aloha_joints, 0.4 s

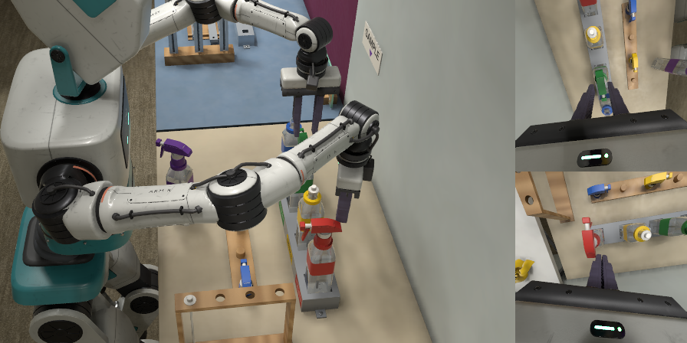R joints 105 18 -104 59 107 -90 -124, 586 -146 270, -1 0 -100, 30 95 0, 2. L joints 109 17 -100 67 108 -93 -44, 551 102 307, 0 0 -100, -100 4 0, 32. Torso joints 346. Base. Camera 268 -1012 1241, 11 72 -68, 99 -13 2
[1.895, 0.299, -1.746, 1.162, 1.885, -1.624, -0.764, 0.25, 1.837, 0.315, -1.821, 1.026, 1.875, -1.569, -2.159, 0.02, 0.346, 0.000, 0.000, 0.000]

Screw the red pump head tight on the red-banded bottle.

[1.895, 0.298, -1.746, 1.160, 1.886, -1.624, -0.765, 0.25, 1.915, 0.401, -1.825, 1.191, 1.908, -1.582, -2.087, 0.33, 0.346, 0.000, 0.000, 0.000]
